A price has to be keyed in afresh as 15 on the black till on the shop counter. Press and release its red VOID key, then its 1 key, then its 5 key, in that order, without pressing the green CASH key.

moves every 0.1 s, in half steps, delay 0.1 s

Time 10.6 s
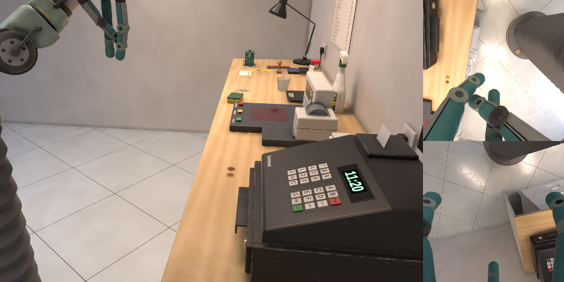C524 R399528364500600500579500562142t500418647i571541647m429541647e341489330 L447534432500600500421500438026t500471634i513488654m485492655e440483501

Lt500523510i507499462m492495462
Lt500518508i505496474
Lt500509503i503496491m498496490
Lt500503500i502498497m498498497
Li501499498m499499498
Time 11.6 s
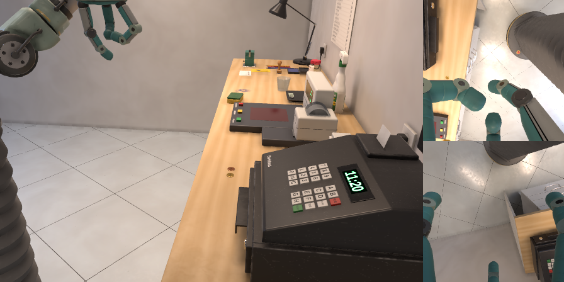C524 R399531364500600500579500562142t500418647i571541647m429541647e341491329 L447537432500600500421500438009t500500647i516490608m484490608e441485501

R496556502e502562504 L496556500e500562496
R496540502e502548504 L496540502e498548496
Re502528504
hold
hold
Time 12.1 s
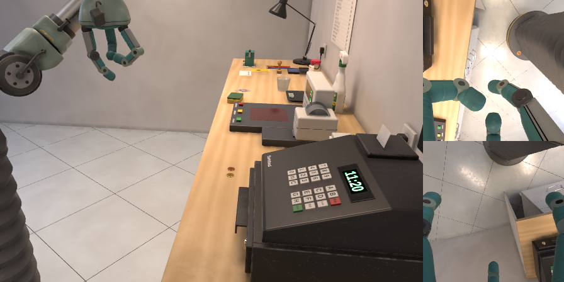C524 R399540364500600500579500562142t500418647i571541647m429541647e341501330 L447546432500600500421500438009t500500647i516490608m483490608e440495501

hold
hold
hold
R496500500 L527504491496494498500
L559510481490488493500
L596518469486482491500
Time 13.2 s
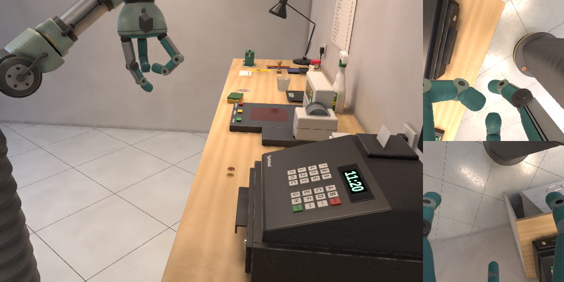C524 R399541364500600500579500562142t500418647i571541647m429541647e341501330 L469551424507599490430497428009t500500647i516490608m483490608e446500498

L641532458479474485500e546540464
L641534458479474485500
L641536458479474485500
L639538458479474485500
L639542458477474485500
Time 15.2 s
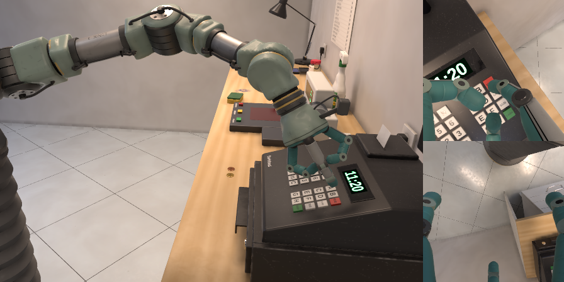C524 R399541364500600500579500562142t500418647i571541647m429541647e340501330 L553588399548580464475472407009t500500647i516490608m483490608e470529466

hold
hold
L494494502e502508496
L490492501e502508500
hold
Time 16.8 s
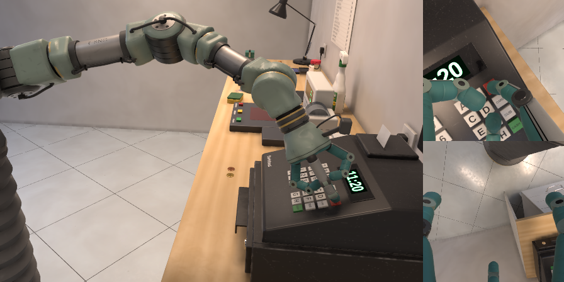C524 R399541364500600500579500562142t500418647i571541647m429541647e341501330 L556597399549579463475472407010t500499646i516490608m483490608e472533462

L490484505t500502501
L479452511
L470440534t500502501
L464442564t500501501
L460464602t500499500
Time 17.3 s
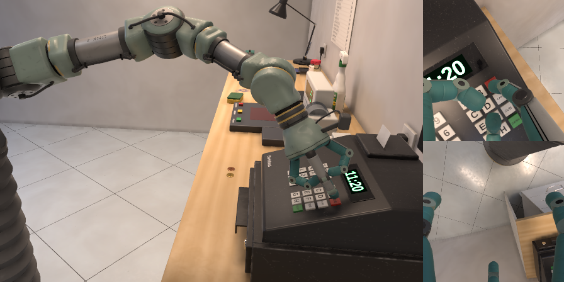C524 R400541364500600500579500562142t500418647i571541647m429541647e341501330 L555594400548580463475472407010t500501647i516490608m483490608e470528464

L459486630t500499500
L462502646
L466512648
L473518631
L478522605
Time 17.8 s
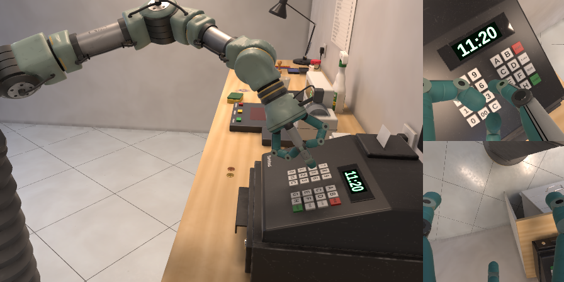C524 R399540364500600500579500562142t500418647i571541647m429541647e341501330 L548590423549579463475472407009t500500647i516490608m483490608e465526488

L486528567
L496534536
L505546512
L512554503
L512548501
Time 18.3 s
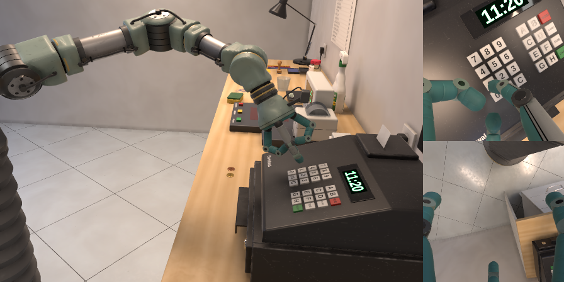C524 R399541364500600500579500562142t500418647i571541647m429541647e340502329 L547596437548579463475472407009t500500647i516490608m483490608e462533499

L508534500
hold
L500514506
L490484507t500502501
L484452503
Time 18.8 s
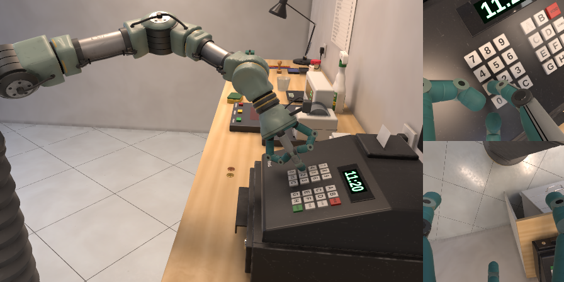C524 R398540364500600500579500562142t500418647i571541647m429541647e341501330 L548600436549579463475472407010t500499646i516490608m483490608e464535496

L497436482
L514436457
L521464453
L518498463
L517534481
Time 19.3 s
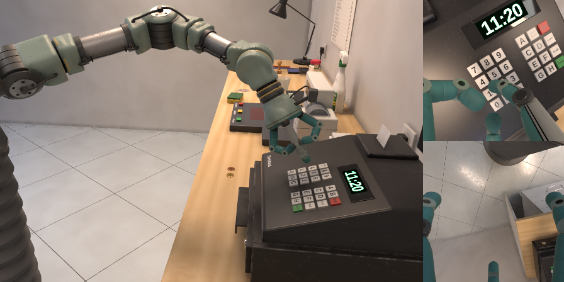C524 R400541364500600500579500562142t500418647i571541647m429541647e341501329 L550593433548580463475472407010t500500647i516490608m483490608e464530493

L518552495t500499500
L514546501
L506528502
hold
Lt500501501
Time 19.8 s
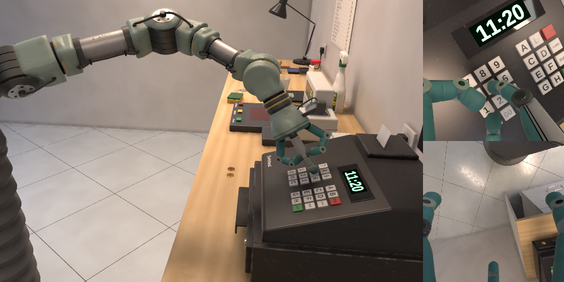C524 R399541364500600500579500562142t500418647i571541647m429541647e341501330 L553599430548579463475472407010t500499646i516490608m483490608e467533488

hold
Lt500502501
L498508506
L490484507t500503502
L478452507
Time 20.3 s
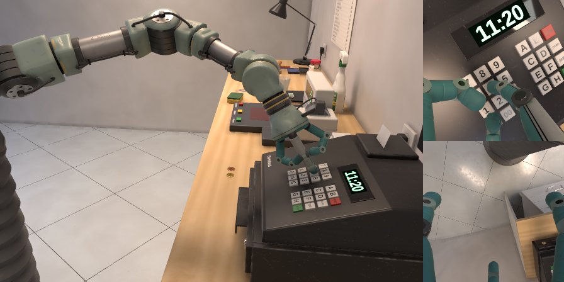C524 R399541364500600500579500562142t500418647i571541647m429541647e341501330 L553599430549579463475472407010t500499646i516490608m483490608e467533487

L462414506e476464537
L446380505
L427368510t500499499
L415370511
L413390513
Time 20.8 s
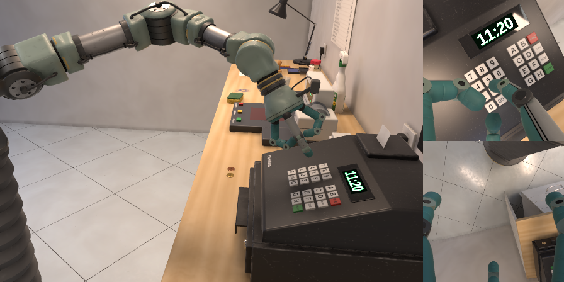C524 R400541364500600500579500562142t500418647i571541647m429541647e340501329 L549588430548579463475472407010t500501648i516490608m483490608e463527495

L421414512
L443446509
hold
hold
hold
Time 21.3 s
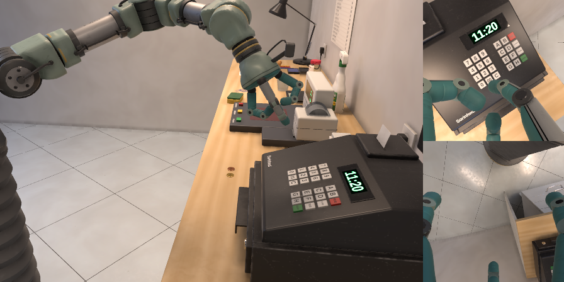C524 R399541364500600500579500562142t500418647i571541647m429541647e341501330 L535570432548579463475472407009t500500647i516490608m483490608e456521503

hold
hold
hold
L494496502
hold
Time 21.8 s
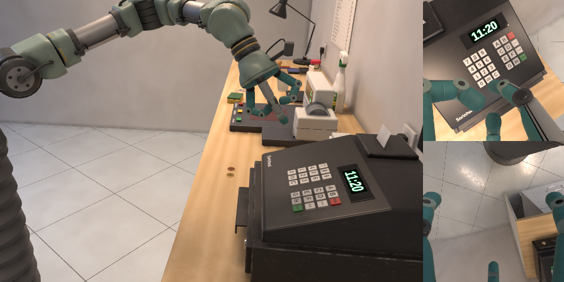C524 R399541364500600500579500562142t500418647i571541647m429541647e341501329 L535570432548580463475472407009t500500647i516490608m483490608e455520504

hold
hold
hold
hold
hold
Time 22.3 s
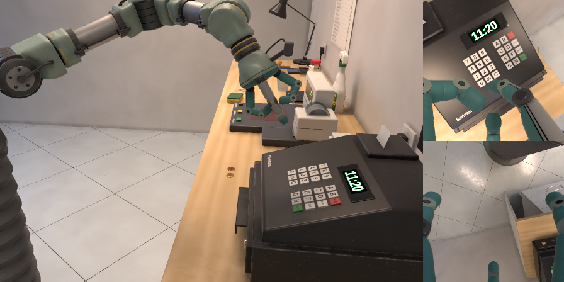C524 R399541364500600500579500562142t500418647i571541647m429541647e341501329 L535570432548580463475472407009t500500647i516490608m483490608e455520504

hold
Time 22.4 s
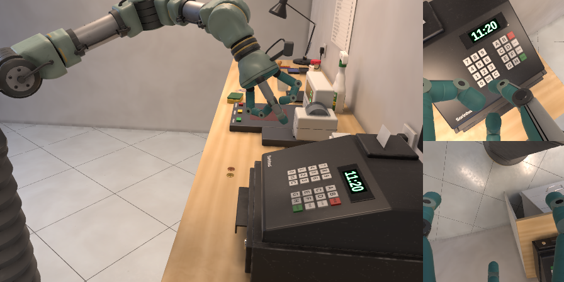C524 R399541364500600500579500562142t500418647i571541647m429541647e341501329 L535570432548580463475472407009t500500647i516490608m483490608e455520504

hold
hold
hold
hold
hold
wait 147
done
